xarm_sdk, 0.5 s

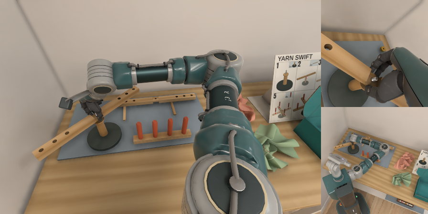R 510 -291 142, -2 -3 -100, 100 -9 -1, 25, tips 16 26 124, 24 66 125, 5 65 126, -11 43 56, -22 42 51. Base. Head -58 43. Camera 96 -75 561, 39 -62 -69, -85 -53 0
arm.set_servo_cartesian([509.7, -290.6, 141.6, -179.3, 1.9, 85.0])
arm.set_gripper_position(220)
arm.move_thumb(15.7, 25.8, 124.3)
arm.move_index(23.9, 65.8, 125.2)
arm.move_middle(5.5, 65.4, 125.6)
arm.move_ring(-10.5, 42.9, 55.7)
arm.move_little(-22.0, 41.7, 50.9)
base.move(0.0, 0.0, 0.0)
head.move(-58.0, 43.1)

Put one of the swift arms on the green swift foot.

arm.set_servo_cartesian([510.1, -290.8, 133.6, -179.4, 2.5, 85.0])
arm.set_gripper_position(86)
arm.move_thumb(15.7, 44.8, 118.3)
arm.move_index(22.9, 57.8, 123.2)
arm.move_middle(5.3, 55.0, 121.7)
arm.move_ring(-10.8, 43.2, 55.2)
arm.move_little(-21.3, 40.8, 51.6)
